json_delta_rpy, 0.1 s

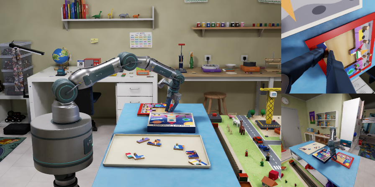R 572 464 835, -27 18 -95, -80 51 32, 16. Base. Camera 754 -1665 1475, -17 96 -24, 99 17 -1

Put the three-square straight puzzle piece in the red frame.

{"arm": {"position": {"x": -0.6, "y": -2.8, "z": 7.8}}}
